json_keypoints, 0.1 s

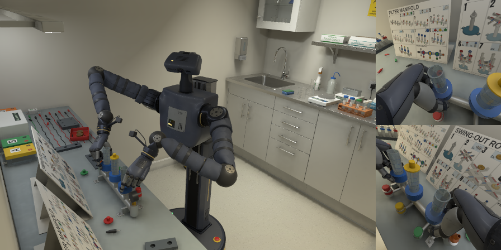R 503 -90 104, -7 39 -92, 99 16 -1, 42, tips 15 8 124, 15 86 125, 7 44 74, -10 41 65, -22 39 59. L 559 115 107, 16 -38 -91, -92 -38 0, 41, tips 15 -8 125, 15 -86 125, 6 -43 74, -10 -40 65, -21 -39 59. Base. Camera 1217 929 793, -73 -57 -38, -63 78 4
{"right": {"points": [512.2, -137.3, 214.2, 473.0, -95.2, 104.5, 533.8, -85.3, 103.8], "thumb": [14.5, 8.1, 124.3], "index": [14.5, 85.6, 125.4], "middle": [6.5, 43.8, 74.1], "ring": [-9.8, 40.7, 65.4], "little": [-21.7, 39.3, 59.2]}, "left": {"points": [539.8, 160.6, 216.2, 530.7, 102.9, 107.0, 587.1, 126.4, 107.0], "thumb": [15.2, -8.3, 124.5], "index": [14.7, -85.7, 125.4], "middle": [6.3, -43.1, 73.9], "ring": [-9.7, -40.1, 65.4], "little": [-21.5, -38.9, 59.4]}, "base": [0.0, 0.0, 0.000]}

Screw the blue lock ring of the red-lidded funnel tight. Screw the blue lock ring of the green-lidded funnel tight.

{"right": {"points": [522.4, -135.1, 215.9, 480.0, -98.6, 106.0, 534.1, -80.3, 106.0], "thumb": [14.5, 12.0, 124.3], "index": [15.5, 85.6, 125.4], "middle": [6.5, 43.9, 74.2], "ring": [-9.8, 40.6, 64.8], "little": [-21.5, 39.3, 59.4]}, "left": {"points": [532.9, 155.7, 215.3, 536.3, 100.4, 105.6, 581.5, 129.3, 105.5], "thumb": [15.2, -12.3, 124.5], "index": [14.7, -80.7, 125.4], "middle": [6.3, -43.2, 73.7], "ring": [-9.8, -40.1, 66.1], "little": [-21.6, -39.0, 58.9]}}
